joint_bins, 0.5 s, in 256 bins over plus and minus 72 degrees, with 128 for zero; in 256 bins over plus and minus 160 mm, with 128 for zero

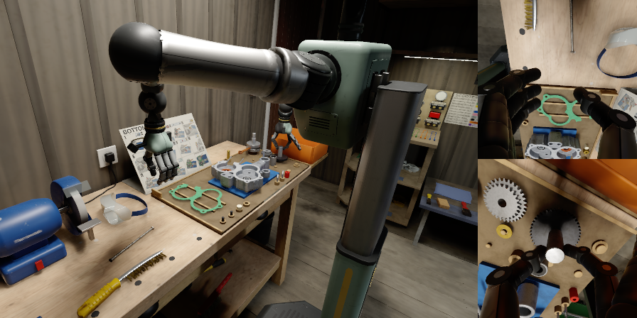R joints 90 70 -118 100 -63 -4 -91, 443 -440 99, -1 0 -100, -86 -51 1, 18, tips 0 -22 144, 23 98 133, 0 14 146, -23 98 133. L joints 113 66 -121 114 -77 4 -44, 451 370 232, -1 0 -100, 100 -1 -1, 42, tips 0 31 144, 23 -30 146, 0 -29 146, -23 -29 146. Torso joints 919. Base. Camera -198 833 632, 54 -74 -40, -80 -60 4

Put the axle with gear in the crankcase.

134 131 132 134 118 129 131 6 128 129 127 128 123 132 128 126 126 128 122 133 128 128 128 128 128 128 128 85 128 128 128 128 128 128 128 128 128 128 128 128 128 128 128 128
